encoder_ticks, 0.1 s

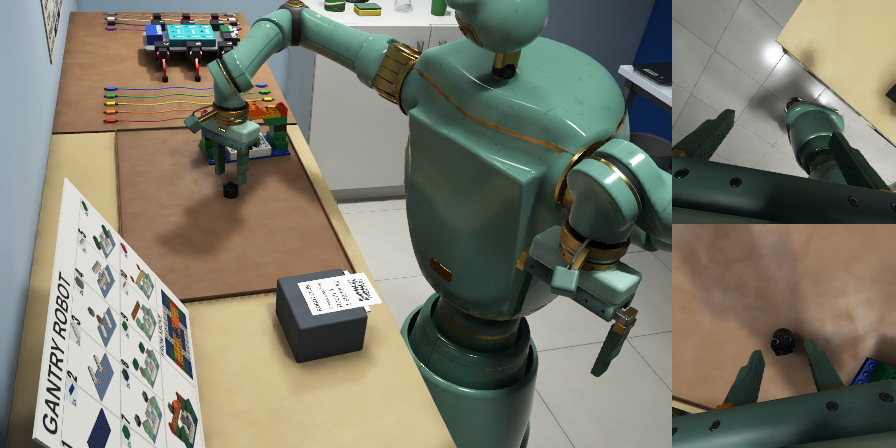R joints -51 95 62 125 122 -103 52, 401 -387 875, 0 1 -100, 34 -94 -1, 48. L joints 167 79 -125 128 164 -133 103, 360 355 1038, 0 0 -100, 9 -100 0, 110. Torso joints 217. Base. Camera 943 635 1563, -52 -64 -57, -81 58 9
1464,3132,2749,3470,3437,877,2639,48,3949,2948,622,3502,3913,539,3215,110,217,0,0,2048

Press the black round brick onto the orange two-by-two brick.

1462,3136,2710,3473,3390,924,2605,48,3948,2948,622,3502,3911,540,3214,110,217,0,0,2048
